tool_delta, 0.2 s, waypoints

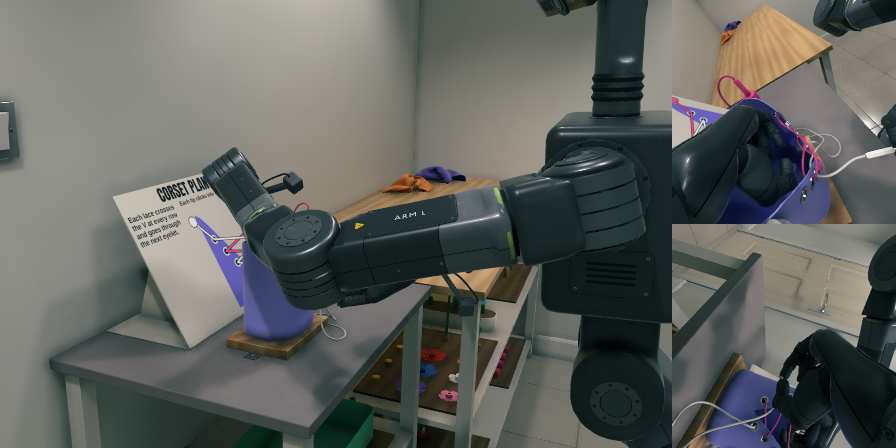R 12 385 997, -75 45 50, -55 0 -83, 0, tips 18 36 106, 19 51 108, 7 45 63, -10 43 56, -22 42 51. L -75 362 1085, 19 98 -3, -41 5 -91, 6, tips 17 -32 107, 18 -62 108, 6 -43 74, -10 -40 66, -21 -39 59. Base. Camera 500, 0 25 97, 100 -1 0

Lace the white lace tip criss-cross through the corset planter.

R479479523488504494501t501508496i501494496m500499501r500500500l501499501 L501494499508501497501t500500500i500501500m500500500r500500500l500500500 B500500500
